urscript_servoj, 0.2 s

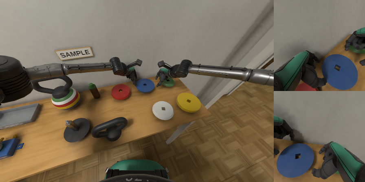R joints 97 48 -109 94 60 -35 73, 604 -137 62, 1 34 -94, 100 -4 0, 37, tips 15 11 124, 15 83 125, 6 44 74, -10 40 66, -22 39 60. L joints 94 30 -105 86 58 -40 78, 611 9 65, -2 -34 -94, -100 4 1, 37, tips 15 -11 124, 15 -83 125, 6 -44 74, -10 -40 66, -21 -39 60. Torso joints 244. Base. Head 0 41. Camera 138 0 493, 66 0 -75, 0 -100 0
servoj([1.6874, 0.8355, -1.9027, 1.6436, 1.0513, -0.6156, 1.2820]) # right
rq_move(156) # right
set_thumb([0.015, 0.011, 0.124]) # right
set_index([0.015, 0.083, 0.125]) # right
set_middle([0.006, 0.044, 0.074]) # right
set_ring([-0.010, 0.040, 0.066]) # right
set_little([-0.022, 0.039, 0.060]) # right
servoj([1.6399, 0.5163, -1.8300, 1.4940, 1.0181, -0.7021, 1.3687]) # left
rq_move(156) # left
set_thumb([0.015, -0.011, 0.124]) # left
set_index([0.015, -0.083, 0.125]) # left
set_middle([0.006, -0.044, 0.074]) # left
set_ring([-0.010, -0.040, 0.066]) # left
set_little([-0.021, -0.039, 0.060]) # left
set_torso([0.244])
set_base([0.000, 0.000, 0.0000])
set_head([0.0009, 0.7223])

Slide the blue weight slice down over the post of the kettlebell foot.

servoj([1.6816, 0.8210, -1.9215, 1.6247, 1.0350, -0.5979, 1.3057]) # right
rq_move(155) # right
set_index([0.016, 0.083, 0.126]) # right
set_middle([0.006, 0.043, 0.074]) # right
set_ring([-0.010, 0.041, 0.066]) # right
set_little([-0.021, 0.038, 0.059]) # right
servoj([1.6237, 0.5080, -1.8345, 1.4754, 1.0046, -0.6889, 1.3731]) # left
rq_move(155) # left
set_thumb([0.015, -0.011, 0.125]) # left
set_ring([-0.010, -0.041, 0.066]) # left
set_torso([0.246])
set_base([0.000, 0.000, 0.0003])
